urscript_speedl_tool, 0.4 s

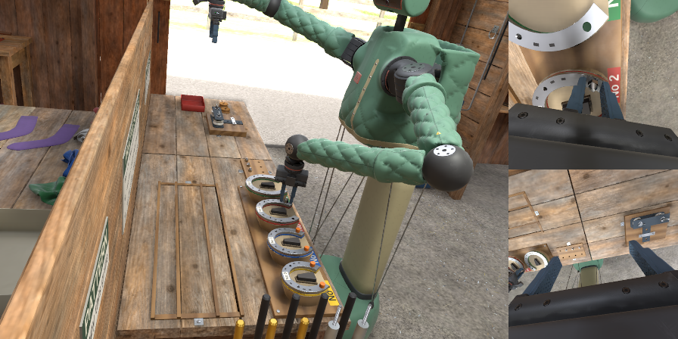R -135 294 1808, 0 100 0, -20 0 98, 110. L 229 729 1267, 0 100 0, 98 0 -18, 24. Base. Camera 1664, 7 44 89, 99 -15 0

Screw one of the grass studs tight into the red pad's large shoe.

speedl(in_tool([0.000, 0.000, 0.000, 0.00, 0.00, 0.00]), a=5) # right
rq_move(0) # right
speedl(in_tool([0.000, 0.000, 0.000, 0.00, 0.00, -0.65]), a=5) # left
rq_move(230) # left
set_base([0.000, 0.000, 0.000])
